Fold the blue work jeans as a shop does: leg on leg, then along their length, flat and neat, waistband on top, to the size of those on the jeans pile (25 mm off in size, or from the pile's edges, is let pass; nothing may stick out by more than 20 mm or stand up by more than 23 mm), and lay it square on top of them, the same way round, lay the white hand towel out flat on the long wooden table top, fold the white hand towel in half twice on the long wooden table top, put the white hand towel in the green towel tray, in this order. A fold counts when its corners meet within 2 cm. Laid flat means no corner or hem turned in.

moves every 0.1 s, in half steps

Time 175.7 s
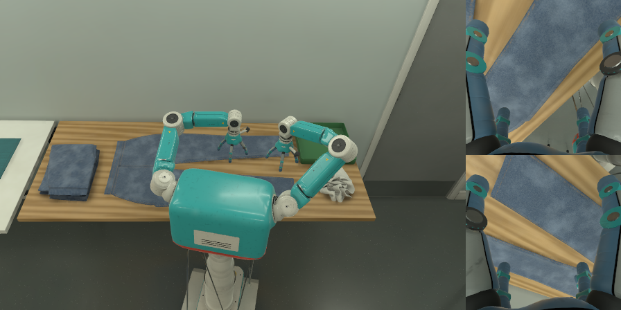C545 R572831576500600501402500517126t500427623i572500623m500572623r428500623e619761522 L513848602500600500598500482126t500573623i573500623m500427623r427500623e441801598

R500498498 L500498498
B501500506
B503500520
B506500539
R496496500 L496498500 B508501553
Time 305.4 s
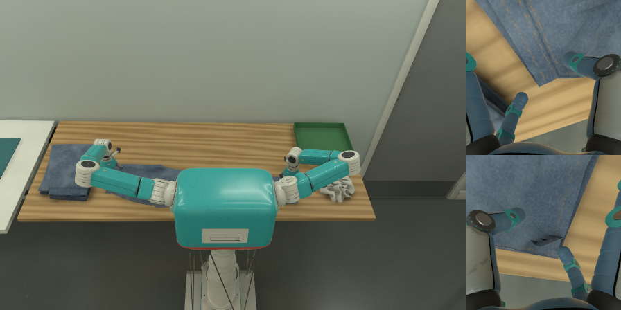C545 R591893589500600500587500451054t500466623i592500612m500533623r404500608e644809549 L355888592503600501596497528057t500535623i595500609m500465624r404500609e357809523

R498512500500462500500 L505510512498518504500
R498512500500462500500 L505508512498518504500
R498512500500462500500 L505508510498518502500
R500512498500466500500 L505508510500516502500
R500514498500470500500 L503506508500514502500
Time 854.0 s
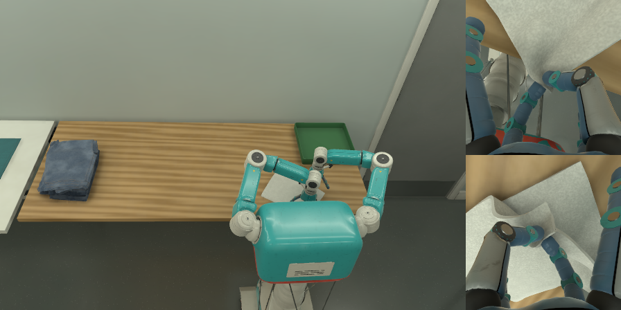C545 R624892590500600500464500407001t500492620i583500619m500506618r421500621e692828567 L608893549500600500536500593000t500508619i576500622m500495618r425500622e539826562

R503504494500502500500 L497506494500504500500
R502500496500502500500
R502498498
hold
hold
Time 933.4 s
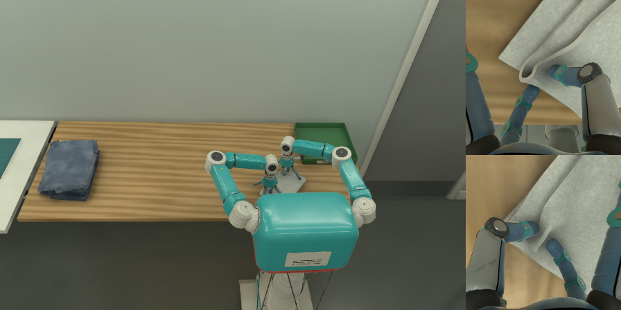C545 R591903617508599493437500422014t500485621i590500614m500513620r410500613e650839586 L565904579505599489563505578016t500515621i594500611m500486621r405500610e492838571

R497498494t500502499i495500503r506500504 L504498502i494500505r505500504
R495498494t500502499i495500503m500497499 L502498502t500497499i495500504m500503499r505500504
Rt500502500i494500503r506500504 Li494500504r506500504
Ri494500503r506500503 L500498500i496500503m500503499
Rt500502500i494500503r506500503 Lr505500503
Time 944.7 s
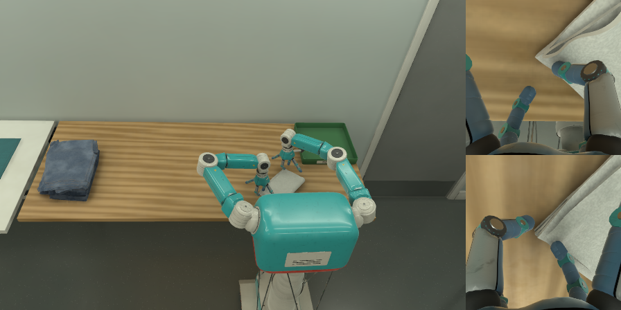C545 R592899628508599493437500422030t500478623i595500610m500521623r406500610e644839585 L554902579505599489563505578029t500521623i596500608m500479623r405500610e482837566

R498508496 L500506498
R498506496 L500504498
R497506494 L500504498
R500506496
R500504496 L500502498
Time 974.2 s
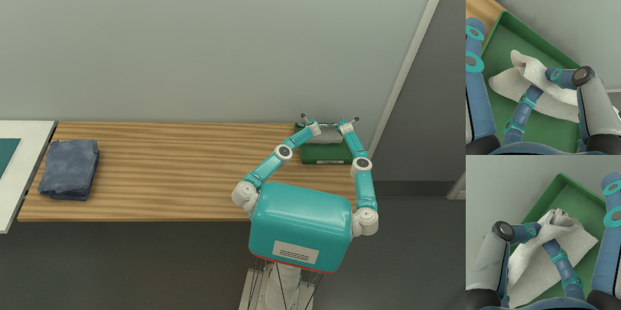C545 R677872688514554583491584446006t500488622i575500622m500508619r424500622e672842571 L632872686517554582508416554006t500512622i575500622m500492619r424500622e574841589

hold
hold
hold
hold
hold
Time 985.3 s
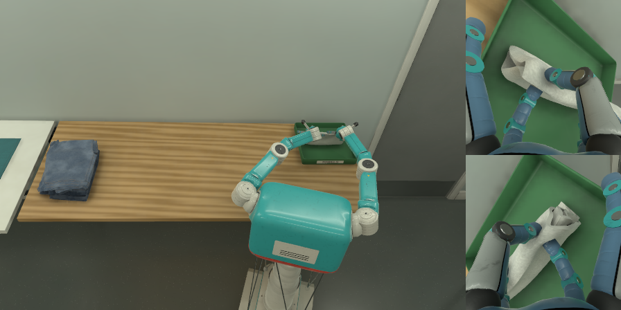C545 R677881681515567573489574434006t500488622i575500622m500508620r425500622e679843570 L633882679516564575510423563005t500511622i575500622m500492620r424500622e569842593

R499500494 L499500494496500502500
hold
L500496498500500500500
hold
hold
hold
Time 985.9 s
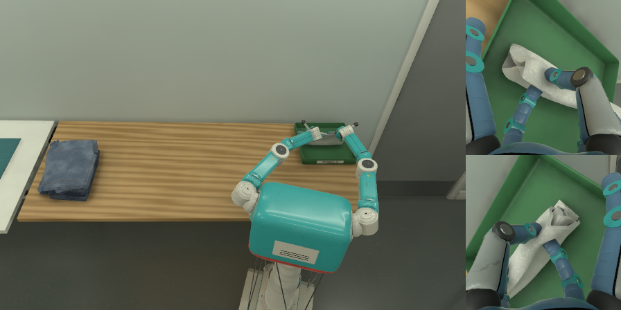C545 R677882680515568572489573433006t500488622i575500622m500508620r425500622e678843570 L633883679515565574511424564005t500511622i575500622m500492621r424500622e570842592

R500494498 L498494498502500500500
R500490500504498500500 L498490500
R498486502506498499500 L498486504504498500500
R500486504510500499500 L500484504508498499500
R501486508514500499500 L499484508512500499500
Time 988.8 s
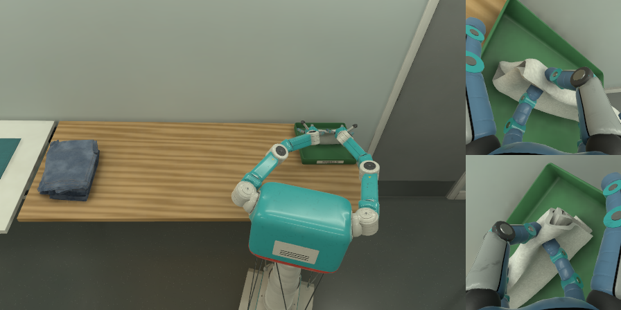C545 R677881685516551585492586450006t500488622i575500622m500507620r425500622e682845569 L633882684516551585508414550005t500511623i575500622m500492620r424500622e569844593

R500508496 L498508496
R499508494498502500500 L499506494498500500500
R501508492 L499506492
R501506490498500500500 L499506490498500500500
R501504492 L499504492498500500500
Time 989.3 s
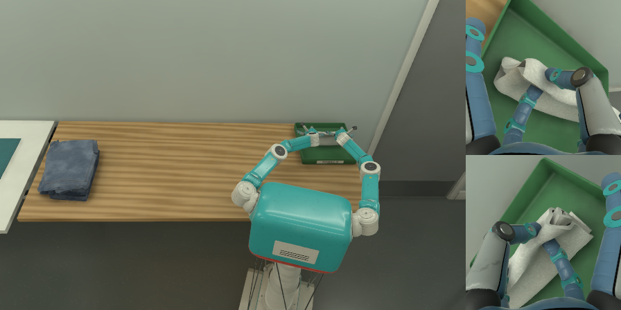C545 R677884684516552584492585449006t500488622i575500622m500507620r425500622e684846568 L633885682516552584508415552005t500511623i575500622m500492620r424500622e568844593

R499500494498500500500 L501500494
R499500494 L499498494
L500498496
hold
hold
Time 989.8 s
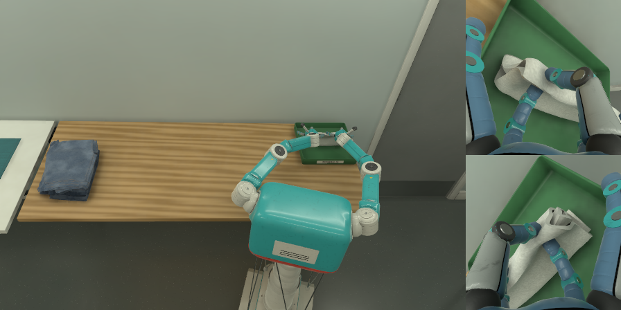C545 R677885683516553583491585448006t500488622i575500622m500507620r425500622e684846568 L633885682516553583508415552005t500511623i575500622m500492620r424500622e568844593

hold
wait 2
R500494498 L500494498
R500490500 L500490498
R500484500 L498484498
R498482500 L498482500
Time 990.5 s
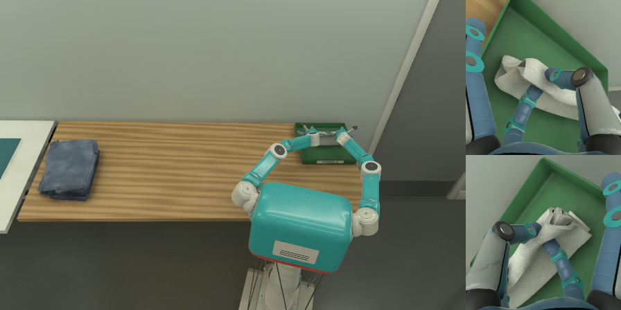C545 R677883683516553583491585448006t500488622i575500622m500507620r425500622e684846568 L633884682516553583508415552005t500511623i575500622m500492620r424500622e568844594

R498480500 L498480500
R498478502502500498500 L500480500
R498480504 L500480502498500502500
R498484504502500500500 L498484502
R501486506504500500500 L498488502502500500500
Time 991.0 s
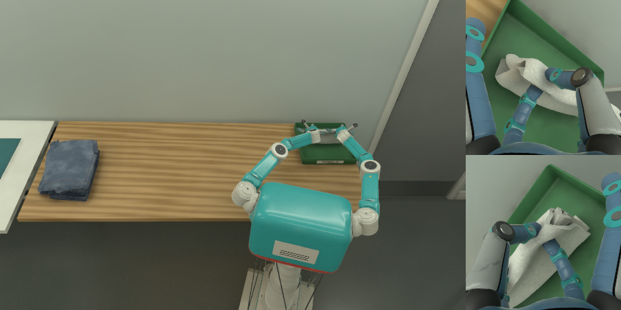C545 R677879685517552584492586449006t500488622i575500622m500507620r425500622e683844569 L633880683516554583509416553005t500511623i575500622m500492620r424500622e569842593

R499490508506500499500 L498490502
R499492510508500499500 L498492504
R501494510510500499500 L500494504504500500500
R499496510512500497500 L500496504
R499498508512500497500 L498496504504500500500
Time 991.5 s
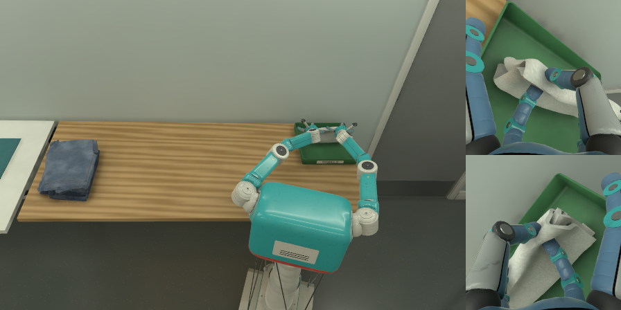C545 R677878688517544588493590456006t500488622i575500622m500507619r425500622e680846569 L633879684516551584508414551005t500511623i575500622m500492620r424500622e570843592

R498500504508500499500 L498498502504500500500
R500502500506500499500 L500502498504500500500
R500504498 L500506496504500500500
R500508496504500500500 L498508498504500498500
R500510496504500500500 L498510498504500498500
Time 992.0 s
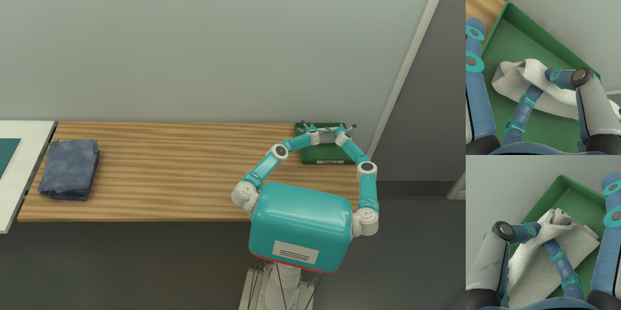C545 R677880688517540590494592460006t500488622i575500622m500507619r425500622e680848569 L633881685516548586507413548005t500511623i575500622m500492620r424500622e569844593

R500510496e500502500 L500510496504500500500
R500508496500500500500 L500508496500500500500
R499506494496500500500 L499506494496500500500
R501508492494500501500 L499506492496500500500
R501506490494500501500 L501506490496500500500
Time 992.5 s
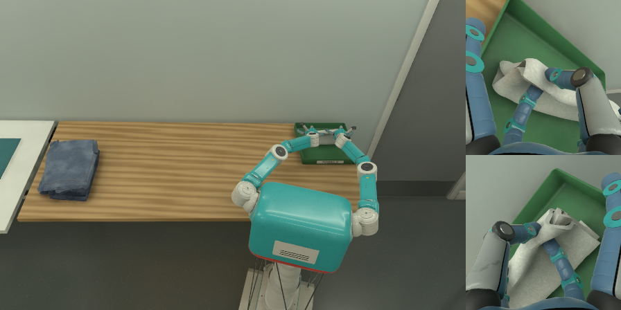C545 R677883687517542589494591458006t500488622i575500622m500507619r425500622e681848569 L633884683516550585508413549005t500511623i575500622m500492620r424500622e569845593

R501504490494500501500 L499504492
R501502492 L499504492498500502500
R499500494498500500500 L499502494498500502500
R499500494 L499500494498500500500
R500498496
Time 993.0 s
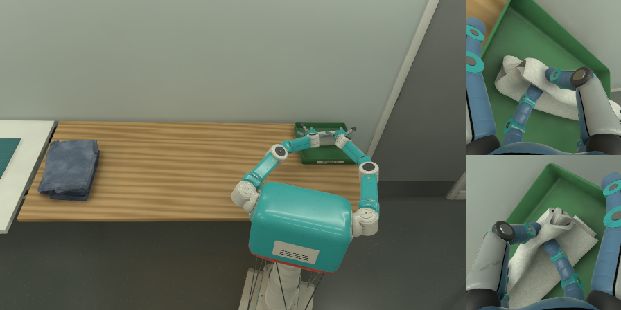C545 R677885686517545588493589455006t500488622i575500622m500507619r425500622e682847569 L633886682516552584508414551005t500511623i575500622m500492620r424500622e568845593

hold
hold
R500498496498500500500
R499498494496500500500 L502498496498500500500
R501498490494500501500 L501500492496500500500
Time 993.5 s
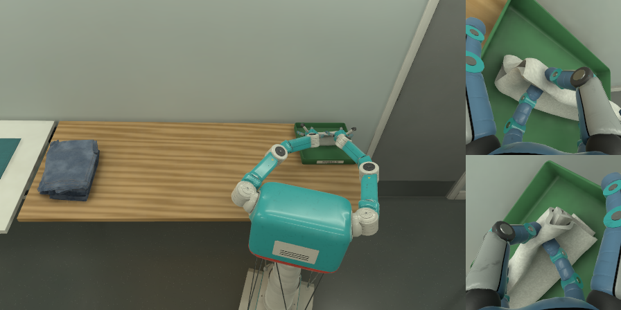C545 R677885685517547587493588453006t500488622i575500622m500507619r425500622e683847569 L633886682516553584508415552005t500511623i575500622m500492620r424500622e568845593

R501500488490502501500 L501502488494500501500
R501502486488502501500 L499502488492500503500
R500504484486500501500 L499504486490500503500
R504504481486502501500 L503504486490500503500
R502504482486502501500 L501504486490500503500
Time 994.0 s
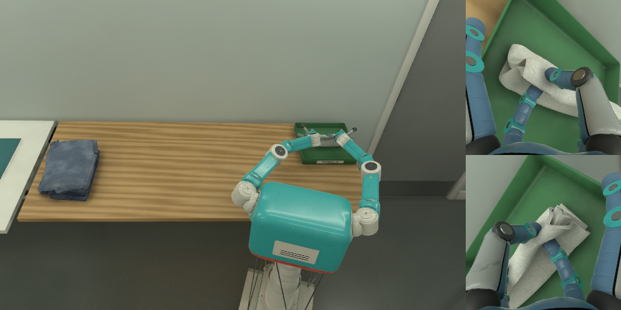C545 R677887681517557580491582444006t500488622i575500622m500507620r425500622e684845568 L633888679514559579510420559005t500511623i575500622m500492620r424500622e569844593

R500504484486500501500 L501504486490500503500
R499504486486500501500 L499504486492498501500
R501504486486502501500 L501506486492498503500
R498504484488502501500 L499506488492500503500
R500506484490500499500 L501506486492500503500
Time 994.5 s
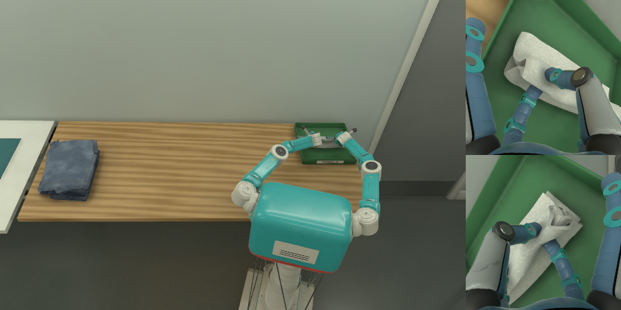C545 R677889677516567573490574434006t500488622i575500622m500508620r425500622e684844568 L633890675512566574512425565005t500511622i575500622m500492621r424500622e570845592

R501506486490500499500 L499506486492498503500
R501506488488500501500 L501506486492498505500
R501504488490502501500 L501506488492500505500
R499504490492502501500 L499506490494500503500m500515491
R499502492494500501500 L499504492494498501500
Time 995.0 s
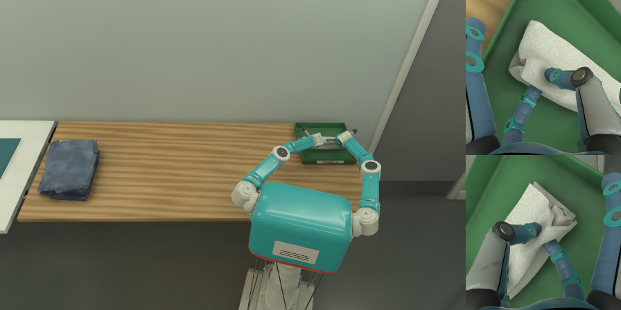C545 R677892674516573566489568428006t500489622i575500622m500508620r425500622e684844568 L633893673510571570513429570005t500511622i575500622m500492621r424500622e572845591

R499500494496500500500 L499502494
R502500496 L501500494498500502500
R500498498498500500500
hold
hold
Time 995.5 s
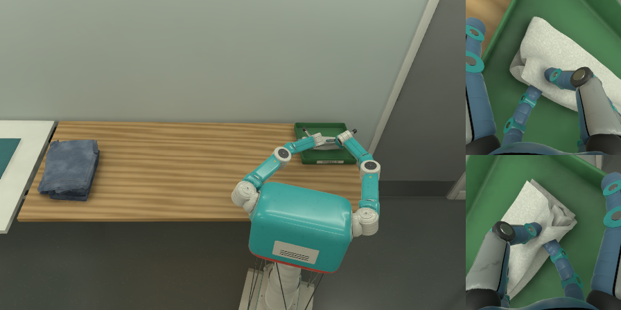C545 R677893674516575565489567426006t500489622i575500622m500508620r425500622e683844569 L633894672509572569514431571005t500511622i575500622m500492621r424500622e573846590

hold
R500496496498500498500 L498496496
R499498492496500498500 L497496494
R499498490494500499500 L499498492
R501498488492502499500 L501498490498500502500
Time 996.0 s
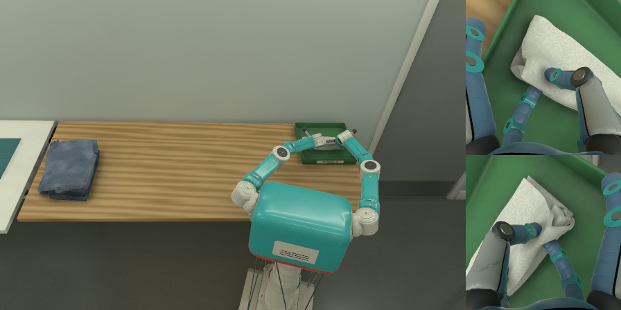C545 R677893673517577562489564424006t500489622i575500622m500508620r425500622e683844569 L633894671508572569514431571005t500511622i575500622m500492621r424500622e572845591

R501498488490502499500 L499498488
R501498490492502499500 L499498488
R501498492494500499500 L499498492
R501498492496500498500 L499498494
hold
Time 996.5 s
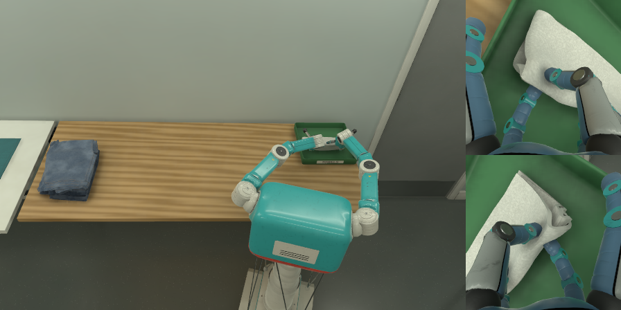C545 R678893671518580557489559420006t500489622i575500622m500508620r425500622e681844569 L633894669508573568514431571005t500511622i575500622m500492621r424500622e570845592

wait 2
Rt500511494 Lm500514491
R500496498t500505497i506500498m500494496r495500498 Lt500495496i506500497m500507495r495500498
Rt500493500i514500492m500508501r486500492 Lt500507499i514500492m500493500r486500492
Rt500485501i515500491m500517502r484500491 Lt500515501m500483502r484500491
Rt500485501m500518502r486500491 Lt500515501i514500490m500482503r486500491
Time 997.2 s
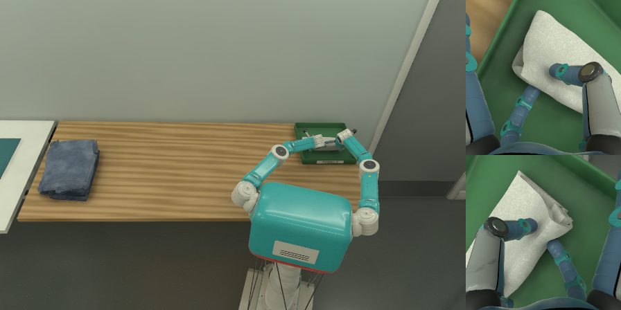C545 R678893671518580557489559420026t500479623i588500615m500518622r411500614e682843569 L633894669508573568514431571025t500521623i587500615m500482622r411500614e570845592

Ri510500493m500514502r490500492 Li511500492m500486502r490500493
Rt500497500m500506501 Lt500504500i506500495m500494501
Li503500497
Ri502500498r498500498 Lt500499500i501500499
Rr498500498
hold
R500496496r498500498 L500496496498500502500
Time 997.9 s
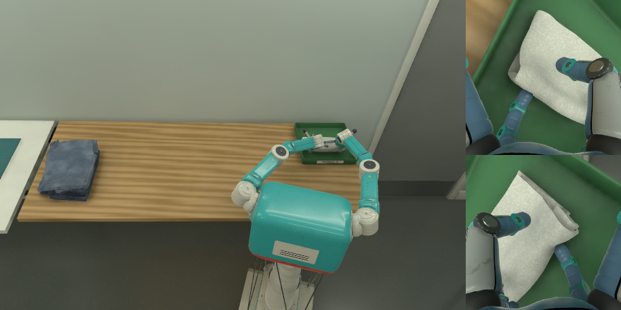C545 R678893671518580557489559420041t500473623i596500609m500527623r407500612e682843569 L633894669508573568514431571040t500527623i596500608m500473623r404500608e570845592

R499496494498500500500m500499500r498500498 L499494494
R501494490r498500498 L501494490498498500500
R499494488498500500500r496500496 L499494488498498500500
R501492486496500500500 L500492484496500500500
R500492482496500500500 L500492482496500500500
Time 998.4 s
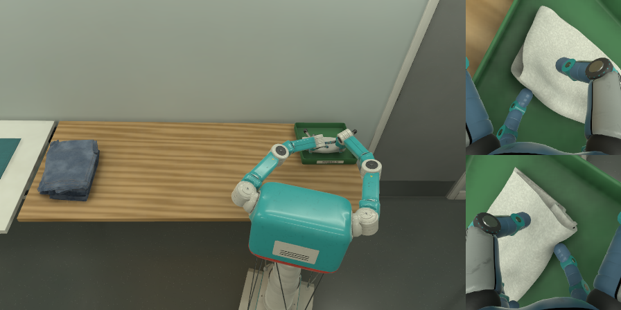C545 R678893668518582555489557419040t500473623i596500608m500527623r408500612e684842568 L633894667507574566515433573040t500526623i596500608m500473623r404500608e570843592

R500492482496500500500 L500492482496500500500
R502494484496502500500 L500492484
R501494486496500500500 L501494486498500500500
R501494488 L501496488496500500500
R499494492498500500500 L501494490
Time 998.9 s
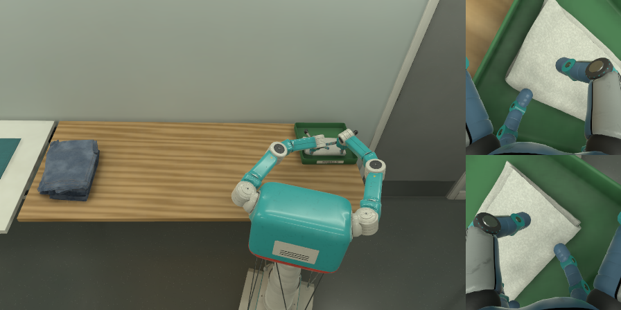C545 R678892665518583553489555417040t500473623i596500608m500526623r408500612e688840567 L634893663506577564515436575040t500526623i596500608m500473623r404500608e568841593

R499494494 L499494494
hold
hold
hold
R500494498t500501500m500497499 L500494496
R498492498t500506498i498500502m500491497r497500498 L500490496
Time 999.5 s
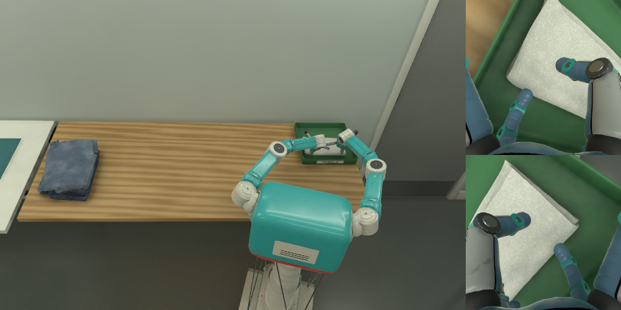C545 R678891664518584552488554417039t500473623i596500608m500526623r408500612e688840567 L634892662506577564515436576040t500526623i596500608m500473623r404500608e567841594

R498488498t500501500i500500501m500497499r496500496 L497482494
R498486498t500506498i498500502m500492497r498500498 L497476492
R498482498t500500501i500500499m500500501r498500498 L495472490
R498480498t500499501i501500499m500504502 L491470487
R496480498i503500497 L489470487
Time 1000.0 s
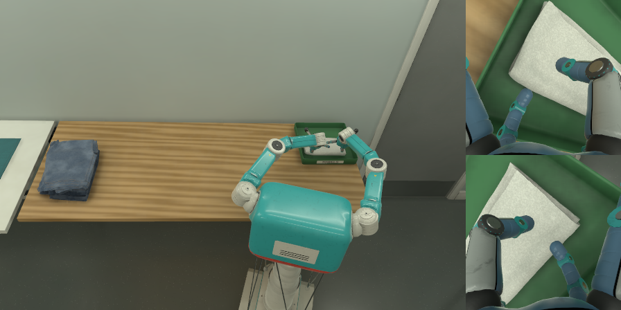C545 R677888664518584552488554417030t500477622i594500611m500521622r405500609e688838567 L632887660506577564515436575040t500526623i596500608m500473623r404500608e564836595

R496480500t500498501i502500498r499500499 L486470485
R498482500i503500497 L486474483
R496484498 L484476484
R496488498500500502500 L484480482498498500500
R498490500 L484482480496498500500
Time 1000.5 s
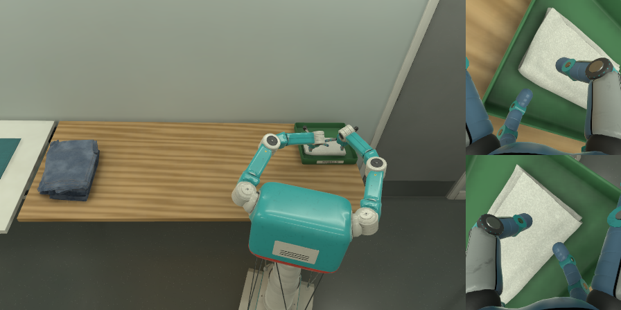C545 R676885664518584552488554417036t500475623i594500611m500524623r404500608e687837567 L629881657506577564515436576040t500526623i596500608m500473623r404500608e558831598

R498492500498500502500 L482484480492496501500
R496492498498500502500 L478484480490496499500
R496492498500502504500 L475484476490496499500
R496492498500502504500 L471486475490496499500
R498492500 L469486473488496501500
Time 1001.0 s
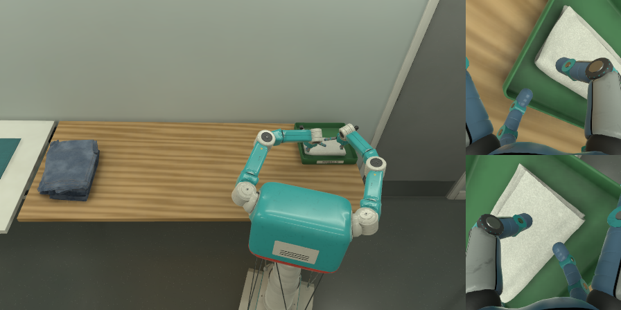C545 R676883665515585551486553417036t500475623i594500611m500524623r404500608e687836567 L622878651504582557512443581040t500526623i596500608m500473623r404500608e551827600

R496492500498500502500 L467486473488496501500
R496492500498500504500 L465486471490496499500
R496492498498500504500 L463488470490496499500
R498494500 L458488468488496499500
R498494500500500502500 L456488466488496499500
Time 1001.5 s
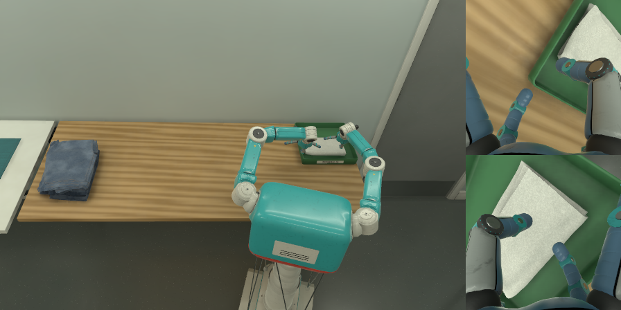C545 R675882665513586550484552416036t500475623i594500611m500524623r404500608e685836568 L612875643502588548509452587040t500526623i596500608m500473623r404500608e541823602

R498494500498500504500 L452488465490496501500
R498492500498500504500 L450488463490496501500
R496494500 L450488463490496499500e450484499
R496494500500500502500 L448490461488496499500
R496494500498500504500 L444490460488496499500
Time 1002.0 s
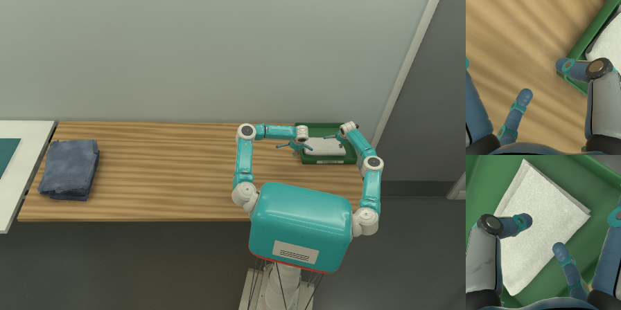C545 R674882666511586549483550415036t500475623i594500611m500524623r404500608e683836568 L599873633501592540505460592040t500526623i596500608m500473623r404500608e527820602

R496492500498502504500 L441492458490496499500
R496494500 L437492456490496501500
R498494500500500502500 L437492456488496501500
R498496500500500504500 L435492455488496499500
R498496500498500504500 L433492453490496499500
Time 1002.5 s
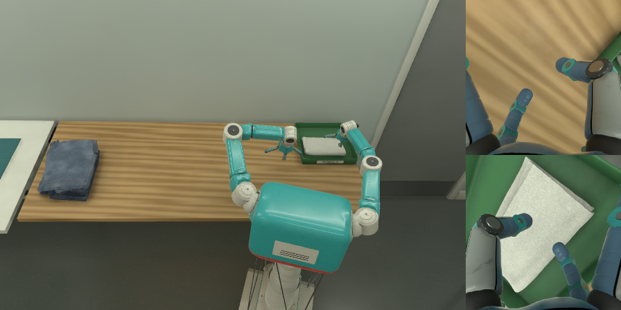C545 R674881666508587548481549415036t500475623i594500611m500524623r404500608e681836569 L582872622500595530502470595040t500526623i596500608m500473623r404500608e510818600

R496496500498500504500 L431492451490496501500
R496494500 L428494449488496501500
R498494502500500502500 L428496449488496499500
R498494502500500502500 L431496453490496499500e432492465
R498496500498502502500 L439496458492496501500
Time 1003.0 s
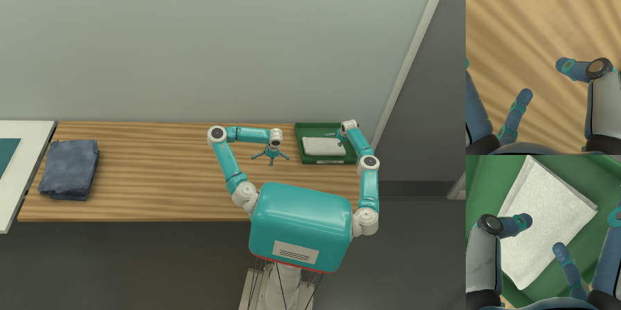C545 R673881667506588547479547414036t500475623i594500611m500524623r404500608e679837570 L563871609500598521498479598040t500526623i596500608m500473623r404500608e491817593

R498498500 L452496465494498501500
R498498500500500502500 L465498475494498501500
L478498484
L489496491
R500496498
